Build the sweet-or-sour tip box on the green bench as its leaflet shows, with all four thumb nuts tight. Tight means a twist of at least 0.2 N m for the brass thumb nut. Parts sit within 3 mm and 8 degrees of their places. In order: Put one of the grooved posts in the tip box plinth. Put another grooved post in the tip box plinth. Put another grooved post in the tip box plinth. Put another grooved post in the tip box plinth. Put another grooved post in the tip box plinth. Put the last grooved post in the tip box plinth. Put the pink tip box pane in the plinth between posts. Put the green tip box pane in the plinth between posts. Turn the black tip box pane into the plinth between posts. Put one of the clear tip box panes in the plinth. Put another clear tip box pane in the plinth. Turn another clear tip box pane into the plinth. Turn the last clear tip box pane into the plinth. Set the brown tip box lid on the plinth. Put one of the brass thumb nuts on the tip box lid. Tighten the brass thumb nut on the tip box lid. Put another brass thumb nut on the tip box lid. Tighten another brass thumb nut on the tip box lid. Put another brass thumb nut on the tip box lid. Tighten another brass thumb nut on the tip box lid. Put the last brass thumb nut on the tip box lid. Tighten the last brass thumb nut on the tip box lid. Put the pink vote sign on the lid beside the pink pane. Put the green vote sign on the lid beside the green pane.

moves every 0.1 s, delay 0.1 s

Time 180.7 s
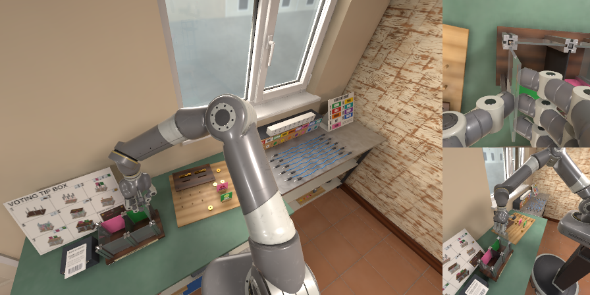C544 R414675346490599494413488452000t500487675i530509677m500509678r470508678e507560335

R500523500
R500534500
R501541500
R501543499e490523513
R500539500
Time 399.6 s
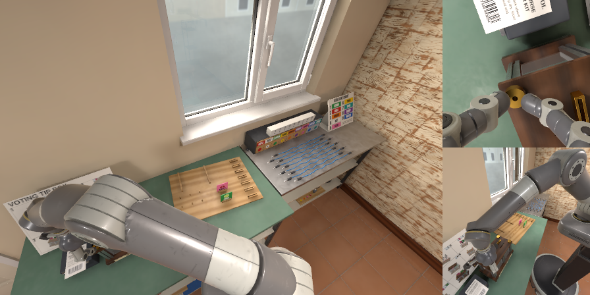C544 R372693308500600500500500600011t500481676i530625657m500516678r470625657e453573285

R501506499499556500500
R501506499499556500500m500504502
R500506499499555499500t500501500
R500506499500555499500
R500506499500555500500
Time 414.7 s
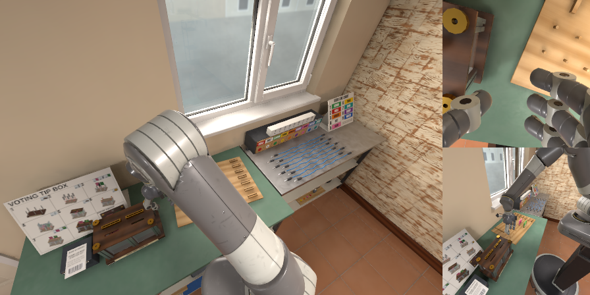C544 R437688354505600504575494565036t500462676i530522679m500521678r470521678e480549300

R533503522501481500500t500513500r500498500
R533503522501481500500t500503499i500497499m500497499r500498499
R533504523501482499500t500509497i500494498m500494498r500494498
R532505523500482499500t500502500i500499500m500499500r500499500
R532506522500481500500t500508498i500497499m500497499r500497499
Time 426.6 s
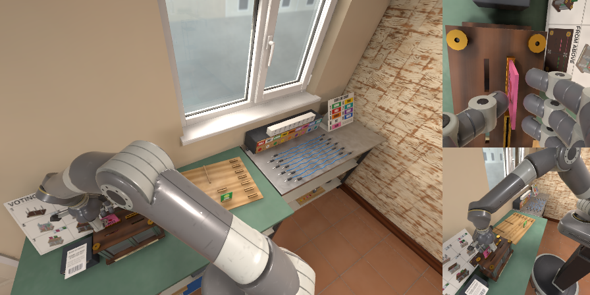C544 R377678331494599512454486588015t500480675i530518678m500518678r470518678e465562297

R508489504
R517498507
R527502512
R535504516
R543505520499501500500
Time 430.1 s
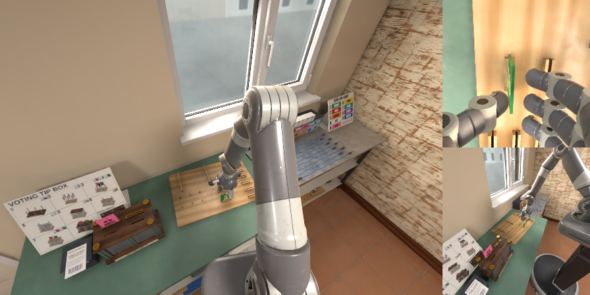C544 R509711381497599510467489594015t500480675i530518678m500518678r470518678e527553334

R500518500
R500515500
R500511500
R500505500
hold
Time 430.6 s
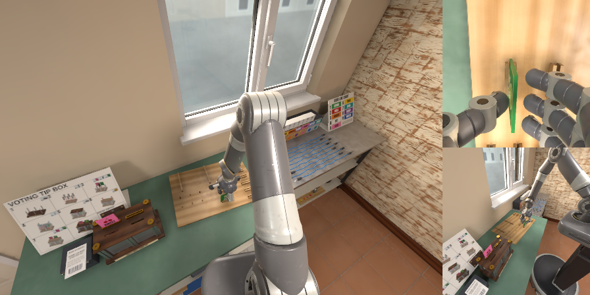C544 R509719381497599510467489594015t500480675i530518678m500518678r470518678e524559339

hold
hold
Rt500503500i500496500m500496500r500496500
Rt500504500m500495500r500495500
Ri500495500m500495500
Rt500504500i500495500m500495500r500495500
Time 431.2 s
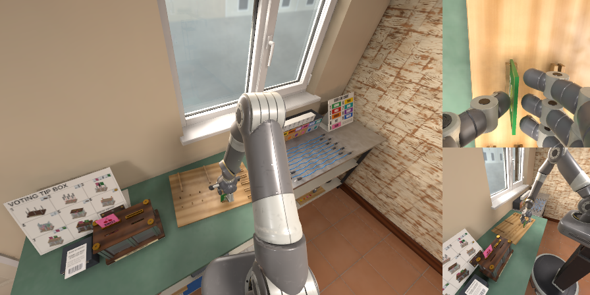C544 R509720381497599510467489594010t500482675i530515678m500515678r470515678e524559339

Rt500504500i500495500m500495500r500495500
Ri500495500m500495500r500495500
Rt500504501i500495500m500495500r500495500
Rt500503499i500499499m500498499r500498499
Rt500512494i500495497m500494497r500495497
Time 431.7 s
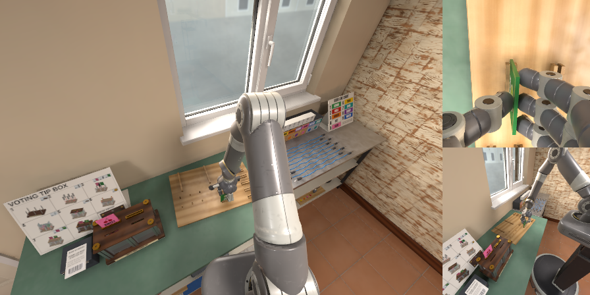C544 R509720381497599510467489594001t500485676i530510678m500509679r470509679e524559339

Rt500520489i500491495m500490495r500491495
R500499500t500521489i500489495m500488495r500489495
R500493500t500521489i500488495r500488495
R500487500t500520490m500488495
R500484500
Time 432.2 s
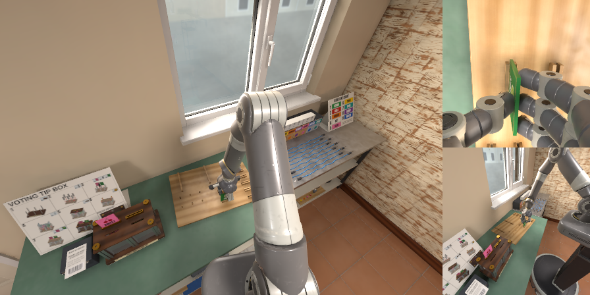C544 R509718381497599510467489594000t500488675i530509677m500509678r470509677e524558338

R500484500
R500490500
hold
R500500500
hold
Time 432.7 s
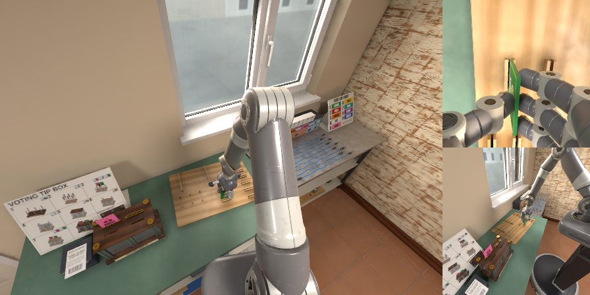C544 R509712381497599510467489594000t500488675i530509677m500509678r470509677e526554335

R499499499
R494495497
R488490494
R479485489
R472482485
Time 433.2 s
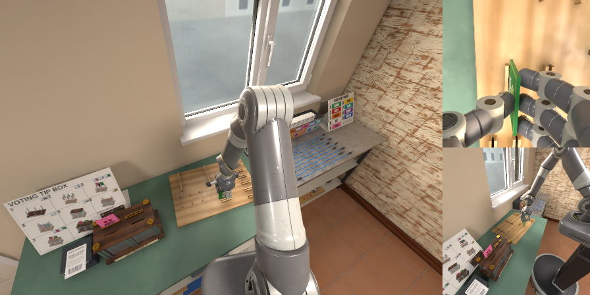C544 R505709379497599510467489594000t500488675i530509677m500509678r470509677e524552333

R464479482500499501500
R458477479500498501500
R455476478500498500500
R453476478500498500500
R452478479500498500500
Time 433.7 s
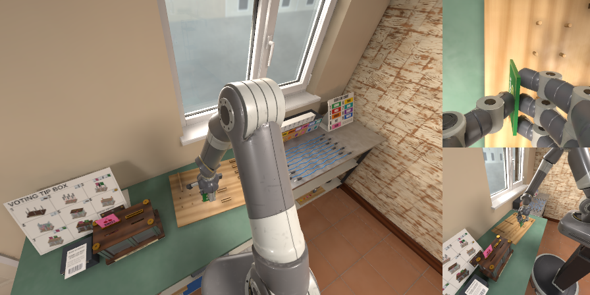C544 R483697368496599511465488593000t500488675i530509677m500509678r470509677e514544320

R452479480500497500500
R451481481e487495485
R449483482500498500500e486498488
R448484483500497500500e483500488
R448485483500497501500e482502489
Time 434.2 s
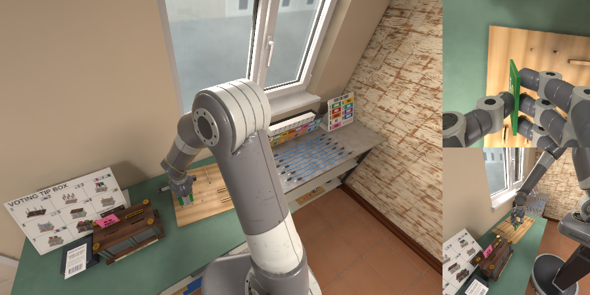C544 R455686358495599511461488591000t500488675i530509677m500509678r470509677e504540309

R448486484500497501500
R447487485
R447488485500498500500
R447488486500497501500
R448489486500498501500
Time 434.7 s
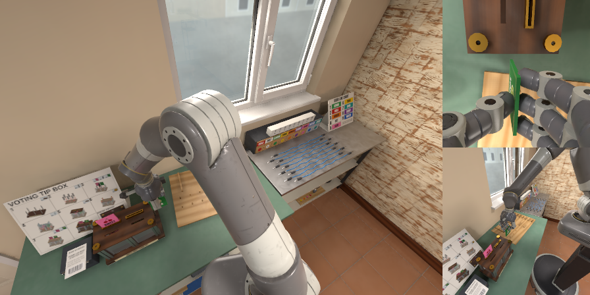C544 R425678349495599511456488589000t500488675i530509677m500509678r470509677e493543304

R451490487500498501500
R458492489
R466494491
R477498494
R486503496
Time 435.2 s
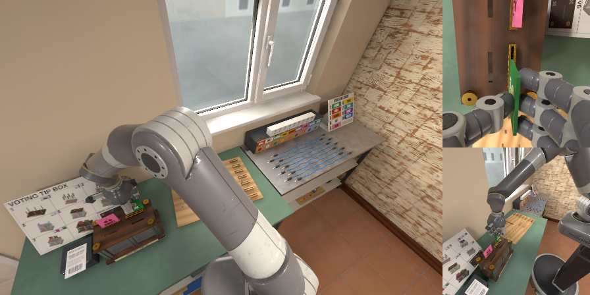C544 R402674343494599511454487588000t500488675i530509677m500509678r470509677e482549303

R494509498
R498511500
R501508500
hold
hold
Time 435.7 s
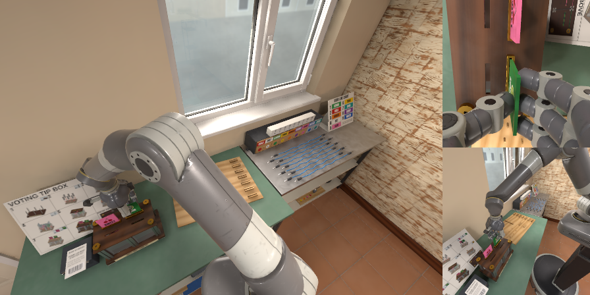C544 R399678342494599511454487588000t500488675i530509677m500509678r470509677e478552303

R500499500i500490496r500489496
R500500500
R500503500501500499500
R500505500
R500506500
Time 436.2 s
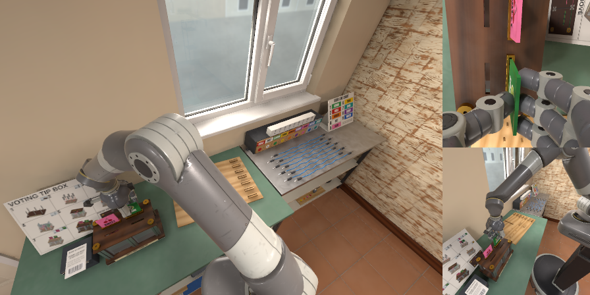C544 R399679343494599512454487588000t500488675i530509677m500509678r470509678e477553303

R501506500
R501504500
hold
hold
hold
hold
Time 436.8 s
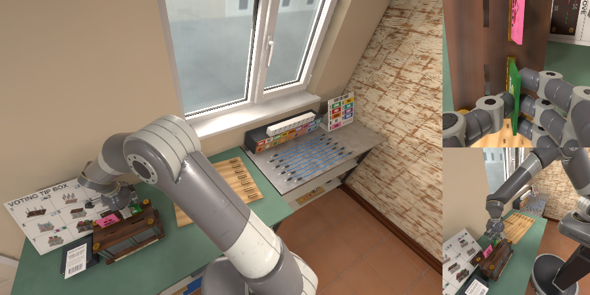C544 R399681343494599512454487588000t500488675i530509677m500509678r470509678e476554303

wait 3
R500500500
R500504500
R500508500
R500507500
R501502500
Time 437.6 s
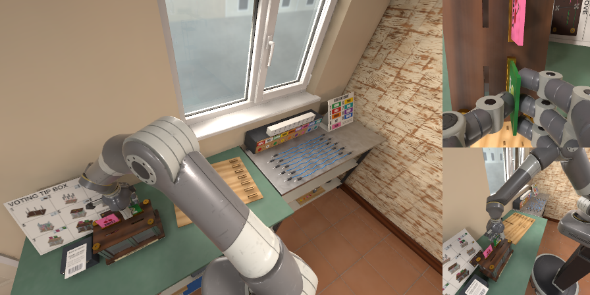C544 R399683343494599512454487588000t500488675i530509677m500509678r470509678e476555304

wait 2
Rt500516493i500492497m500491496r500492497
Rt500505498i500497499m500497499r500497499
Rt500499500i500501500m500501500r500501500
Rt500498500i500502500m500502500r500502500
Rt500497500i500503500m500503500r500503500
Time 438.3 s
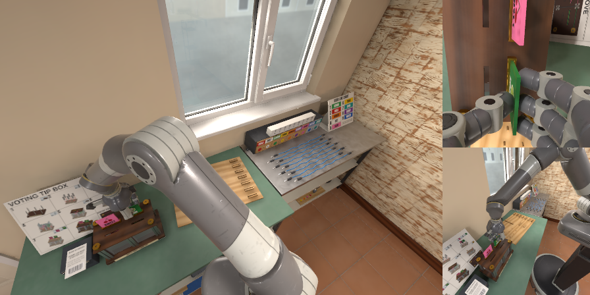C544 R399683343494599512454487588002t500486675i530511678m500510678r470510678e476555304

Rt500496500i500504500m500504500r500504500
R500500500t500493500i500506500m500507500r500508500
Rt500496500
Ri500504500
Rm500502500r500502500
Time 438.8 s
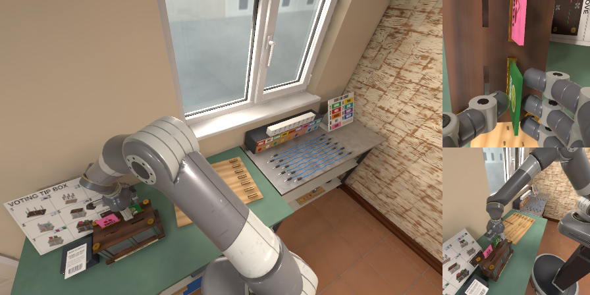C544 R399684343494599512454487588014t500480675i530517678m500517678r470517678e475555304

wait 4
R501500499
R501500498
R501499498
R502499498
R502500498
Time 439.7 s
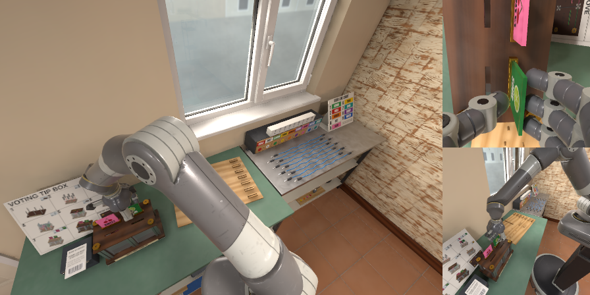C544 R400683342494599512454487588015t500480675i530518678m500518678r470519678e476554303

hold
R500500500
R499500502
R499500503
R499500503
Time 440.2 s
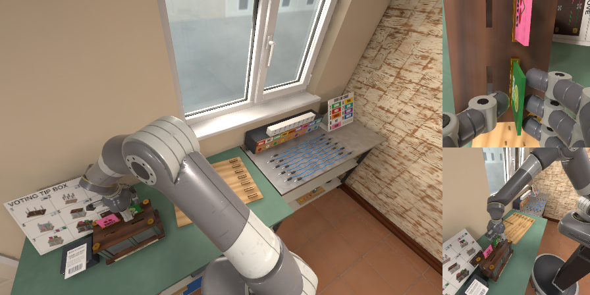C544 R400683342494599512454487588015t500480675i530518678m500518678r470519678e476554303

R499500502
hold
hold
R500489500t500495500i500505500m500505500r500505500
R500479500t500486500i500513500m500513500r500513500
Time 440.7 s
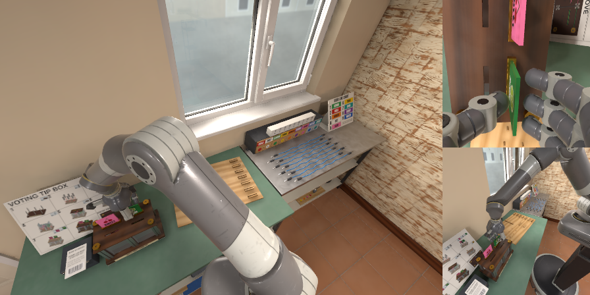C544 R399683343494599512454487588015t500480675i530518678m500518678r470519678e476554303

R501476500t500479500i500520500m500519500r500519500
R501477499t500474500i500526500m500521500r500525500
R502479495t500471500i500528500m500524500r500528500
R504479489t500470500i500529500m500529500r500529500
R508475482t500472500i500526500m500532500r500529500
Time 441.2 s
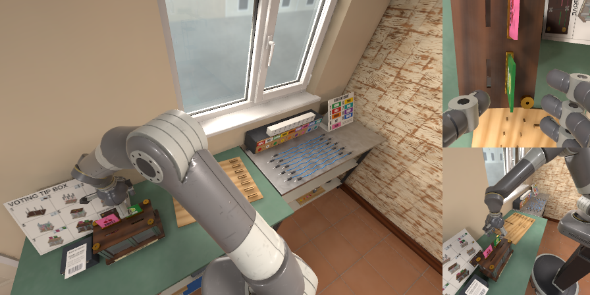C544 R400672342494599512454487588064t500454676i530545678m500542678r470545678e480549301

R512472477t500470500i500523500m500531500r500528500
R513473476t500469499i500522500m500529499r500527499
R512478478t500481500i500521499r500518499
R509486483t500491500
R507494489t500497500
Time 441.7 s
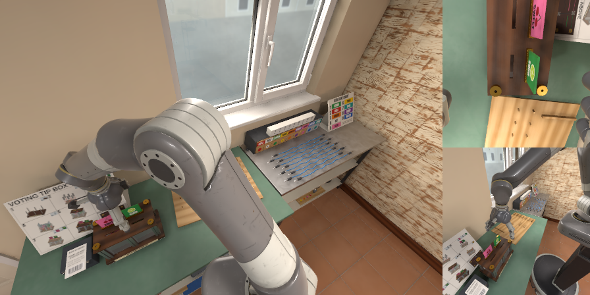C544 R405658330494599512454486588152t500412676i530584678m500588678r470588678e490539292

R504498495t500497499i500501500
hold
hold
R500500500
Rt500499500
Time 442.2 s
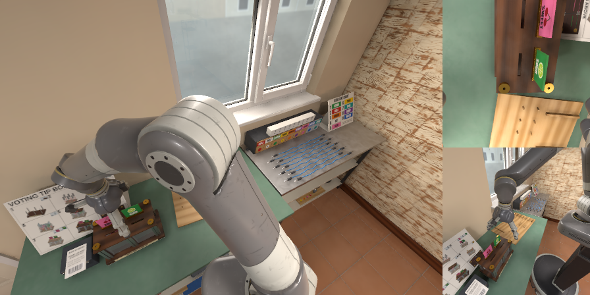C544 R407656327494599512454487588152t500408676i530590678m500590678r470590678e492538290

hold
hold
hold
hold
hold
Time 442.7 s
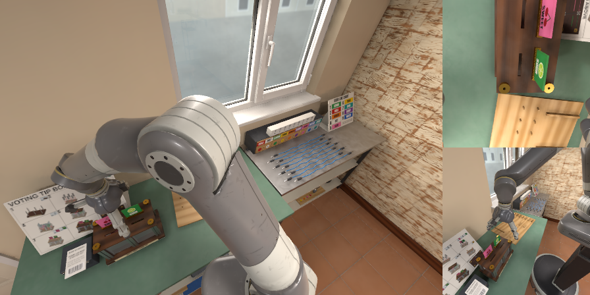C544 R407656327494599512454487588152t500407676i530590678m500590678r470590678e492538290

hold
hold
hold
hold
hold
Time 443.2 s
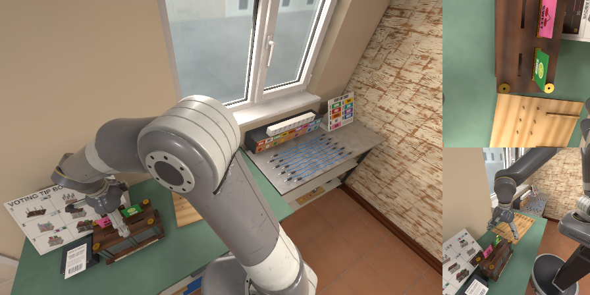C544 R407656327494599512454487588152t500407676i530590678m500590678r470590678e492538290

done
